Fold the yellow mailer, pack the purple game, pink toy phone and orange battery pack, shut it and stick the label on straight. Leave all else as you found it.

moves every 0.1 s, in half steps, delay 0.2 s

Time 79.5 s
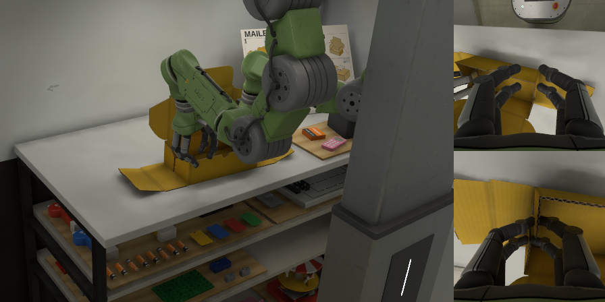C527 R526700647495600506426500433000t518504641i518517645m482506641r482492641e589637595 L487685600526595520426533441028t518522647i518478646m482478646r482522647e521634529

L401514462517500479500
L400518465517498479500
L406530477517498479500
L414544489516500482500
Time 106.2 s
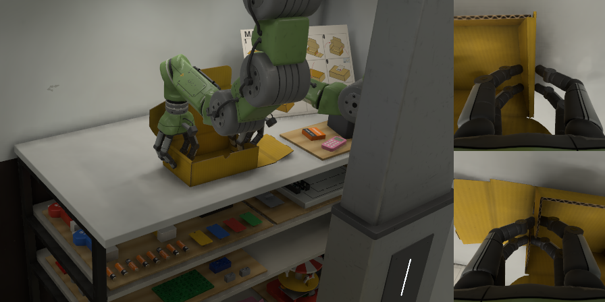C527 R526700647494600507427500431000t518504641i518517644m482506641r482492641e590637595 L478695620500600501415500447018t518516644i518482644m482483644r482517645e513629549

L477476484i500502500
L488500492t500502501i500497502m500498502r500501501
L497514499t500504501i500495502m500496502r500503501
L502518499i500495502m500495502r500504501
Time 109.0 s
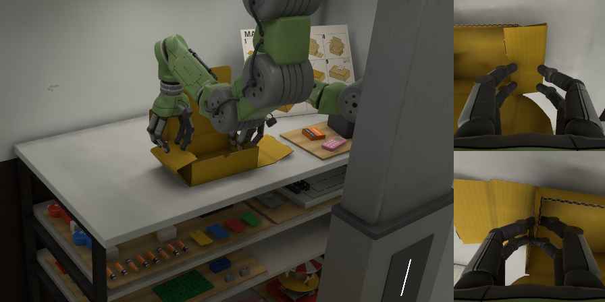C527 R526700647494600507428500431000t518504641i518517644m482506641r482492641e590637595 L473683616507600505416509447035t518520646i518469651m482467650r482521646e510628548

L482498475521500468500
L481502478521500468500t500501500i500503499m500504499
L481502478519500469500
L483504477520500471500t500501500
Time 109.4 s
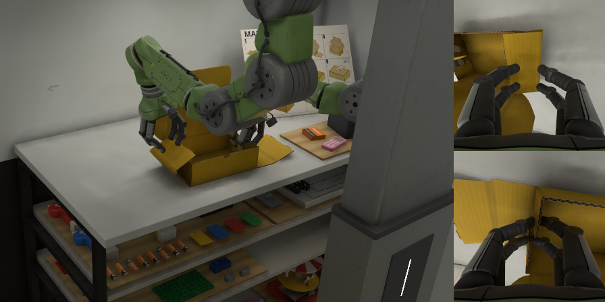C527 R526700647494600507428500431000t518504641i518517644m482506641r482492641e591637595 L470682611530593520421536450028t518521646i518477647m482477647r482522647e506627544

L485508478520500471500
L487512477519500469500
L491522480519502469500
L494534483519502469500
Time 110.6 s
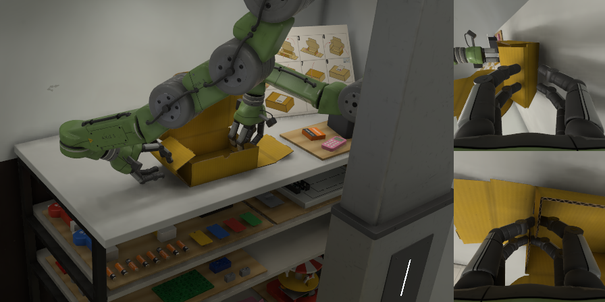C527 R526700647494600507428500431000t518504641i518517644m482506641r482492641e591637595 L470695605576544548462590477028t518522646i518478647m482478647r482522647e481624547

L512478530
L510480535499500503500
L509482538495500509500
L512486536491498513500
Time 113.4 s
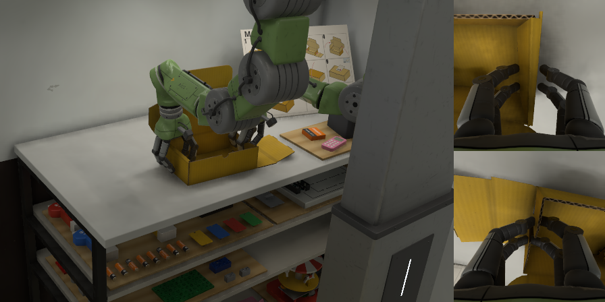C527 R526700647494600507427500431000t518504641i518517644m482506641r482492641e591637595 L479703622504600503415505447032t518524647i518476647m482476647r482523647e511630552

Lm500501499
hold
Lt500496500r500496500
L497498499503500497500t500494499m500500501r500494499
L495498498505500491500t500494499m500499500r500494499
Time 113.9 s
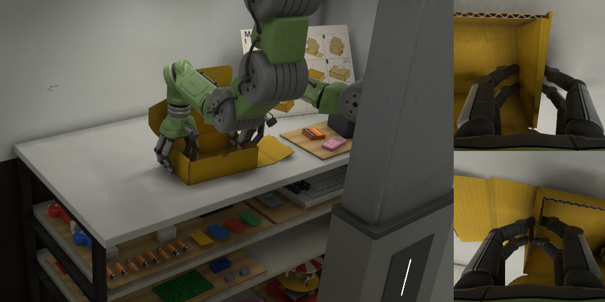C527 R526700647494600507427500431000t518504641i518517644m482506641r482492641e591637595 L479703622500600501415501447032t518524647i518476647m482476646r482523647e512630552

L493496494509500487500t500494500r500494500
L493496494512502483500
L492496493512502479500t500495500r500495500
L492494493514500478500t500501500r500497500
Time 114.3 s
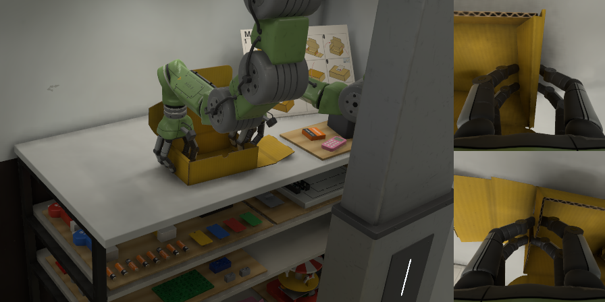C527 R526700647494600507427500431000t518504641i518517644m482506641r482492641e591637595 L478702622508600506416510447025t518517647i518475647m482475647r482517647e510630550

L491494495514500478500t500494497i500510497m500509498r500491496
L493496494511500482500t500489495i500519494m500518495r500484493
L496498495508500488500t500484493i500525490m500523491r500479489
L497498497506500493500t500489495i500518492m500517493
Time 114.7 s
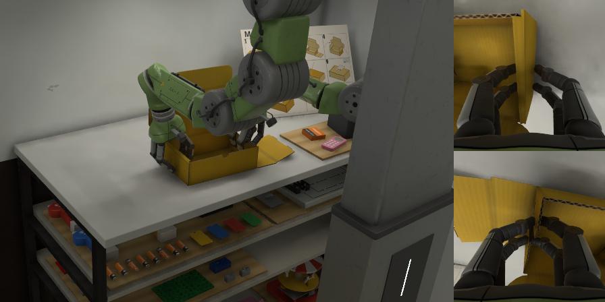C527 R526700647494600507427500431000t518504641i518517644m482506641r482492641e591637595 L476702621525595517419530450012t518510644i518481645m482481645r482509645e507630549

L499498498t500490496i500516494m500514495r500483492
L500498500498500501500r500484493
L503500501492500510500
L505502502488500521500m500515494
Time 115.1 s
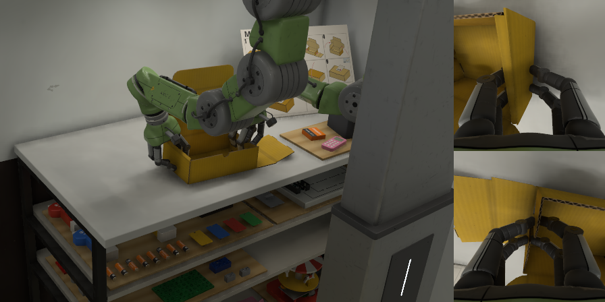C527 R526700647494600507427500431000t518504641i518517644m482506641r482492641e591637595 L476702620528594519420533450005t518506643i518485644m482485644r482506643e506630549

L507502501485500525500
L505504502485500525500
L505504502485500525500
L504502500487500524500i500514494m500512495r500483491
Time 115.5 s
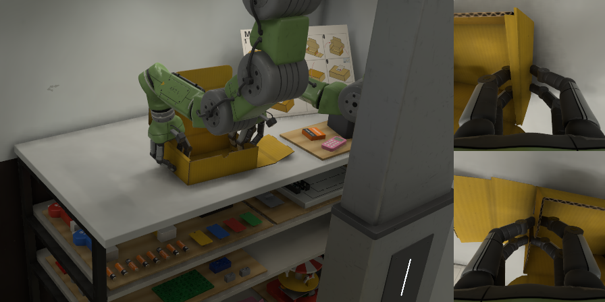C527 R526700647494600507427500431000t518504641i518517645m482506641r482492641e591637595 L476702621513599509416516447004t518507644i518486644m482486644r482507644e509630550

L504502500487500524500
L504504500484500523500
L504504500486500522500t500489494i500512495m500511496
L504504500487500519500
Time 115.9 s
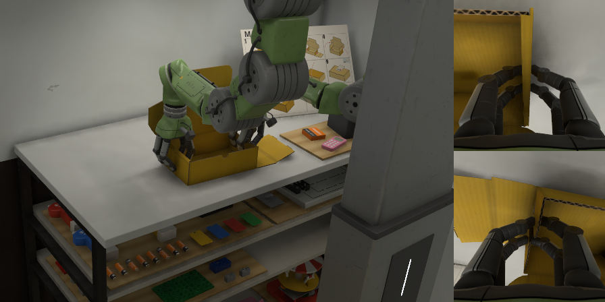C527 R526700647494600507427500431000t518504641i518517645m482506641r482492641e590637595 L476703621493600497416493447004t518507645i518487643m482487643r482507645e512629553

L504504498492500512500
Li500510497m500509498r500481490
L501504497
hold
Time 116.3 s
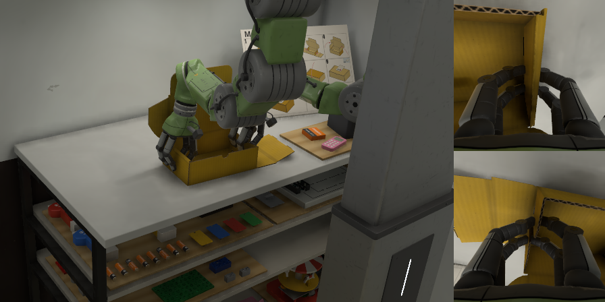C527 R526700647494600507427500431000t518504641i518517645m482506641r482492641e590637595 L477703621484598492417482447004t518508645i518488643m482488643r482507645e514629555

hold
L501506497498500501500t500490495i500508499m500507499r500484491
L501506497497500503500t500492496i500504500m500503500r500487493
L501508497495500504500t500493497i500502501m500501501r500489494
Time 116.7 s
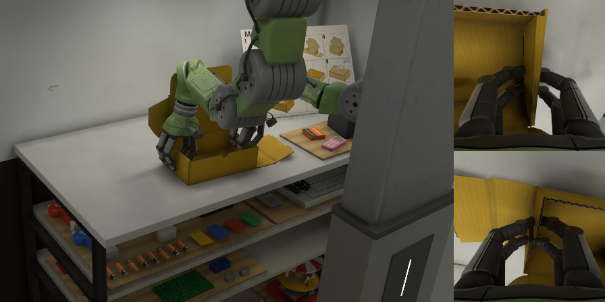C527 R526700647494600507427500431000t518504641i518517645m482506641r482492641e590637595 L477703621484598491417482447004t518508645i518488643m482488643r482507645e514629555

L501510497495500504500t500495497i500501501m500500501r500490495
L504510498497500503500i500500501m500499501r500492496
L504508498497500503500t500496498r500493496
L504508498t500497499i500501500r500494497
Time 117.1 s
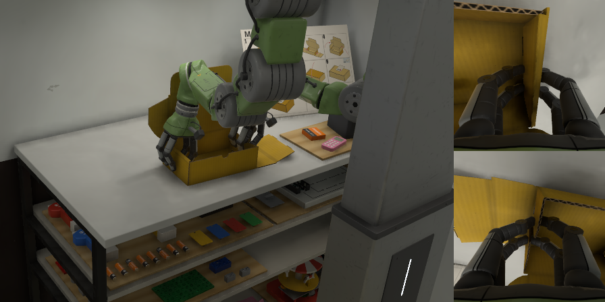C527 R526700647494600507427500431000t518504641i518517645m482506641r482492641e590637595 L476703621481598489418478448006t519507644i518485645m482485644r482507644e514629556

Li500501500
Lm500500501
Lr500495498
L502500499500500500500i500501500
hold
L502500499
L502500499t500498499m500502499
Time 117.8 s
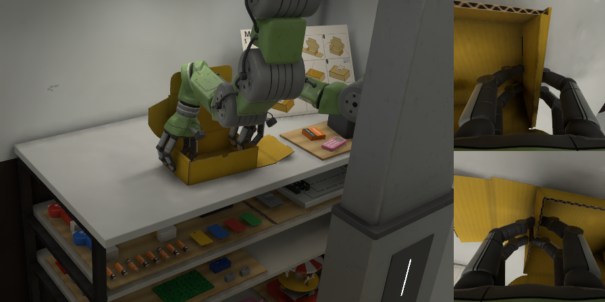C527 R526700647494600507427500431000t518504641i518517645m482506641r482492641e590637595 L476703621480597488418477448007t519507644i518484645m482483646r482507644e514629556

L502498499
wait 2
L502500499
Lr500496499
Lt500499500i500501500m500501500r500498500
Lt500501500i500499500m500499500r500500499
Lr500501500
Lt500502500i500498500m500498500r500502500
Lt500502500i500498500m500497500r500502500
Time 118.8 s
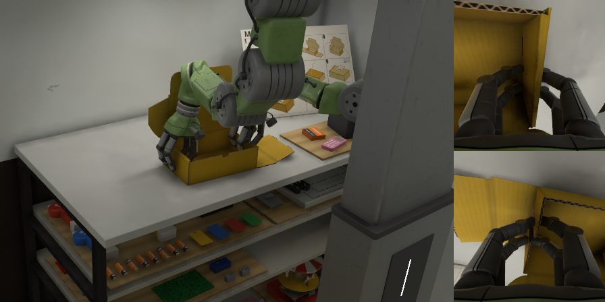C527 R526700647494600507427500431000t518504641i518517645m482506641r482492641e591637595 L476703621480597488418477448009t519509645i518483645m482482646r482508644e514629556

Lt500503500i500496500m500496500r500503500
Lt500508501i500493501m500494501r500508501
Lt500509502i500493501r500509502
Lt500507501i500494501m500496500r500508501
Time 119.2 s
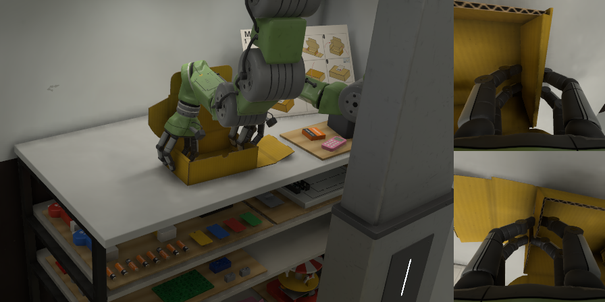C527 R526700647494600507427500431000t518504641i518517645m482506641r482492641e591637595 L476703621480597488418477448022t519515645i518477646m482477646r482514645e514629556

Lm500498500r500505501
Lt500502500i500499500
Li500501500
Li500503500
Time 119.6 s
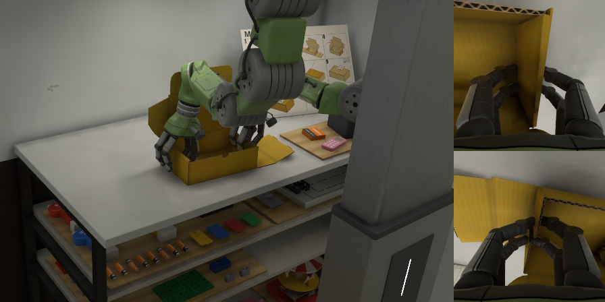C527 R526700647494600507427500431000t518504641i518517645m482506641r482492641e591637595 L476703621480597489418477448031t519521646i518474647m482474646r482520646e514629556

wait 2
R501504497498500496500 L501500497505500491500
R501502497496500495500 L503502497510502482500
R501502497494500496500 L501500497513502481500i500502499
R501500497494498496500 L501496497513500481500m500501500
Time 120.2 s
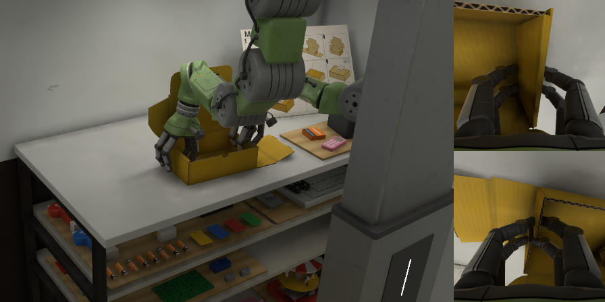C527 R526700647495600506427500431000t518504641i518517645m482506641r482492641e590637595 L477703621484598491417482447030t519521646i518475647m482474646r482520646e513629555

R501500497494498496500 L501492497513500481500i500503500m500503500
R502500499494500496500 L502492499511500482500m500504500
L502496499506500489500m500504500
hold
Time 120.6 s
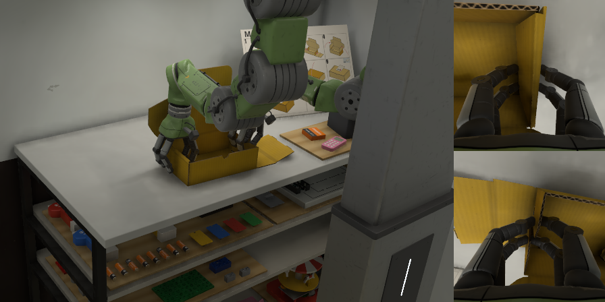C527 R526700647498600501428499431000t518504641i518518645m482506641r482492641e588636597 L477702621500600501415501447029t519521646i518476647m482476647r482520646e512630552

hold
L504500498502498499500t500498500m500501499r500498500
L505502497503498497500t500496501i500501500m500500499r500496501
L502500495507498490500t500496500m500499500r500496500
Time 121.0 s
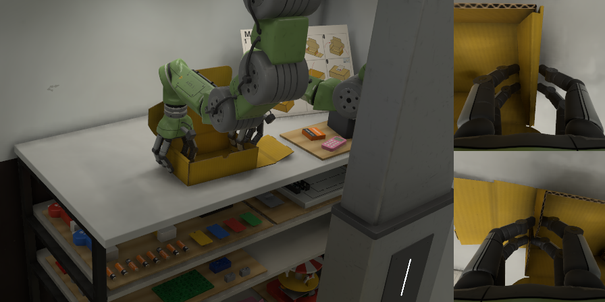C527 R526700647498600500427499431000t518504641i518518645m482506641r482492641e587636597 L478702621502600502416503446028t519520646i518477647m482477647r482520646e511630551

L497498493512500483500t500495500r500495500
L492496493514500478500t500497499i500507498m500506499r500494498
L490494493514500478500t500492497i500518494m500515496r500487495
L490494493514500478500t500487493i500524490m500523491r500480490
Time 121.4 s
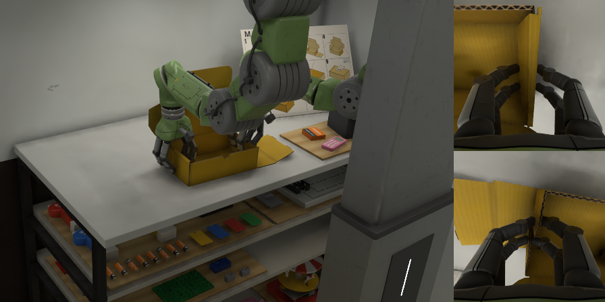C527 R526700647498600500428499431000t518504641i518518645m482506641r482492641e587636598 L478702620511599509417514447024t519516647i518476647m482476647r482516647e510630549

L493496494513500481500t500488494i500520492m500519492r500481491
L496496495508502488500t500489496i500516494m500514495r500483493
L498498496504502494500t500491497
Li500517493m500515494
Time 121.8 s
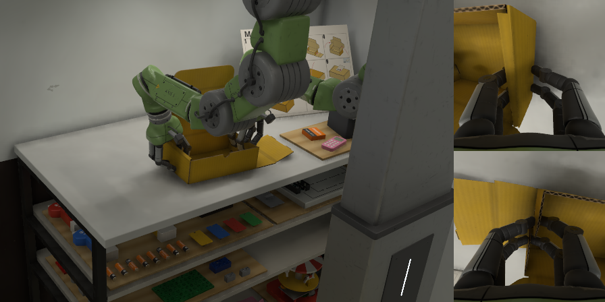C527 R526700647498600500428499431000t518504641i518518645m482506641r482492641e587636598 L476702620527595518420532449005t519508643i518487644m482487644r482509643e507630548

L502498499500500500500i500518492m500516493
L504500498493500510500
L504502500486500522500
L505502502485500525500
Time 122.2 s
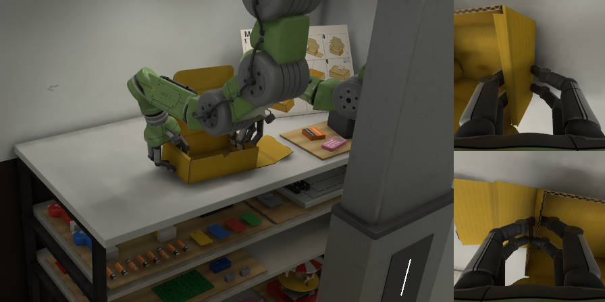C527 R526700647498600500427499431000t518504641i518518645m482506641r482492641e587636598 L476702620526595518420532449005t519508644i518487645m482487644r482508644e507630548

L505502502485500525500
L505504502485500525500
L505502502486500522500
L504502500486500522500t500490495i500514494m500512495r500482491
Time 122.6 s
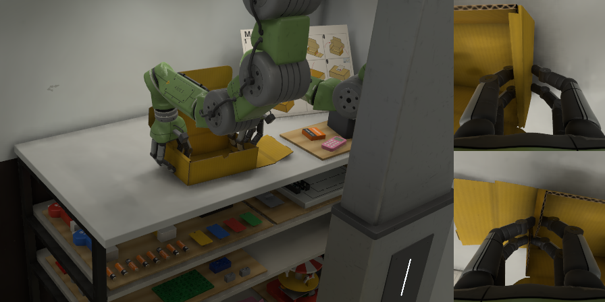C527 R526700647498600500427499431000t518504641i518518645m482506641r482492641e587636597 L476703620506600505416508446004t519509645i518489644m482489644r482509645e511630550

L504502500489500518500
L502502499492502512500
hold
L501500497500500500500
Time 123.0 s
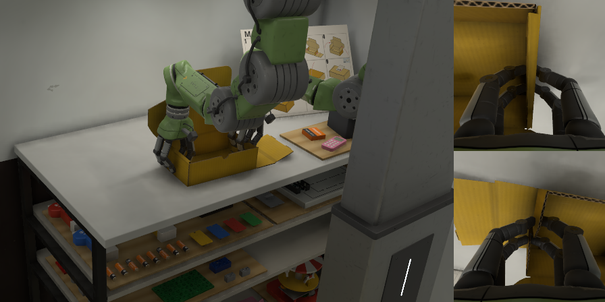C527 R526700647498600500427499431000t518504641i518518645m482506641r482492641e587636598 L476703620494600497416493446004t519509645i518490643m482489643r482509645e513629552

hold
hold
Lt500492496i500510496m500508497r500486493
Lt500497499i500503499m500503499r500495498
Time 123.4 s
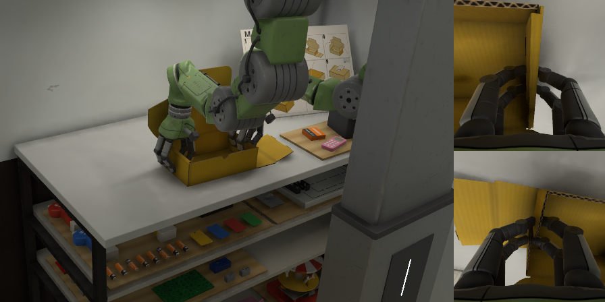C527 R526700647498600500427499431000t518504641i518518645m482506641r482492641e587636598 L477703620493600497416493446007t519511645i518488644m482488643r482511646e513630552

Lt500501500i500499500m500499500r500501500
Lt500501500i500499500m500499500r500501500
Lt500502500i500499500m500498500r500502500
Lt500502500i500498500m500498500r500502500
Lt500507500i500494501m500493501r500507500
Lt500508501i500490502m500490502r500508501
Lt500507501i500489503m500488503r500508501
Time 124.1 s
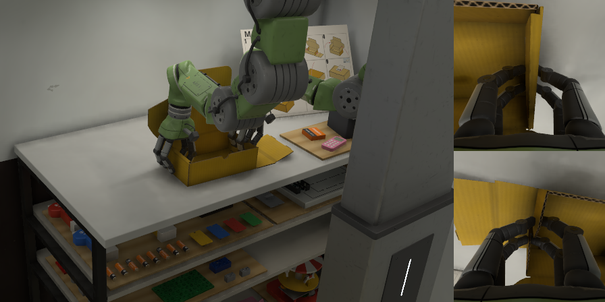C527 R526700647498600500427499431000t518504641i518518645m482506641r482492641e587636598 L477704620493600497416493446013t519514645i518485644m482485644r482514645e513630552

Lt500504501i500490502m500493502
Li500493501m500498501
Li500496501
Lt500501500i500502500
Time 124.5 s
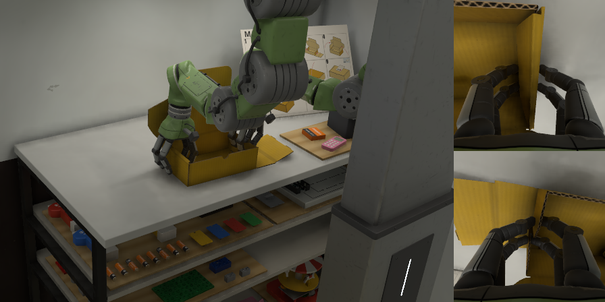C527 R526700647498600500427499431000t518504641i518518645m482506641r482492641e587636597 L477703620493600497416493446032t519521646i518473647m482475646r482521646e513630552

Li500506500
hold
hold
Li500504499
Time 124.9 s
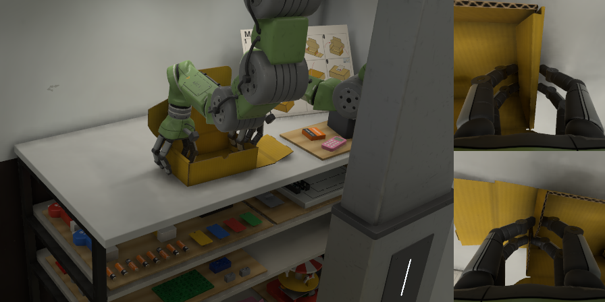C527 R526700647498600500427499431000t518504641i518518645m482506641r482492641e587636597 L477703620493600497416493446031t519522646i518475647m482475646r482521646e513630552

Li500504499
L499496498506500504500t500495500i500501499m500505500r500496500
L499488498520500510500m500510500
L502480499530502517500i500501500m500510500r500495500
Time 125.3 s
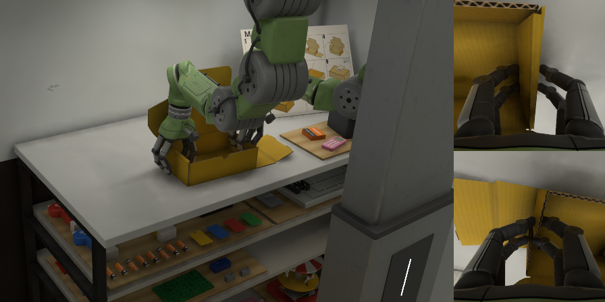C527 R526700647498600500427499431000t518504641i518518645m482506641r482492641e587636598 L476703620492600498416493446029t519521646i518476647m482476646r482521646e513630551

L501478497533502518500t500496500i500500501m500498500r500495500
L499478498534502517500t500498499i500504499m500503498r500497499
L497480499534502517500t500495498i500509497m500509496r500493497
L499480498533502518500t500492497i500516495m500516495r500488495
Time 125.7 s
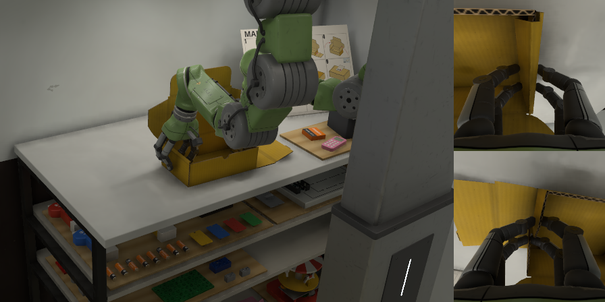C527 R526700647498600500427499431000t518504641i518518645m482506641r482492641e587636598 L476699621480596522416495445023t519515646i518476647m482479647r482515646e520634536

L500480500533502518500t500492497i500516495m500515495r500488495
L500480500533500518500t500493497i500514495m500513495r500488495
L500480500533500518500t500494498i500507498m500512495r500490496
L500480500535502519500m500513495
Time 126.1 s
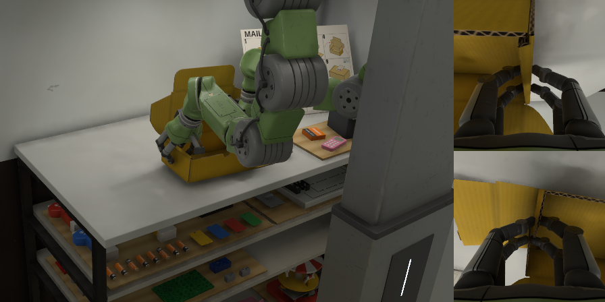C527 R526700647498600500427499431000t518504641i518518645m482506641r482492641e587636598 L475694621467583546416497445005t519509643i518488643m482487645r482508643e526636523

L498480501535502519500m500514494r500492497
L500484500528502513500m500515493r500493497
L500490500515500509500t500495499r500495498
Lt500496499i500504499m500514494r500496499
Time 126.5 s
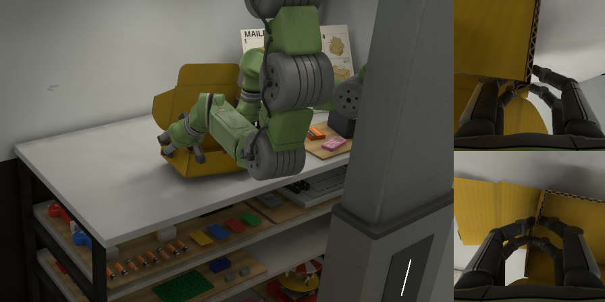C527 R526700647498600500427498431000t518504641i518518645m482506640r482492641e587636598 L475690622460568561416499446005t519509644i518488643m482485646r482506643e530637513

L500498500m500513494r500497499
Lt500497499i500502500m500512495r500498499
Lt500490496i500507497m500501500r500503499
hold
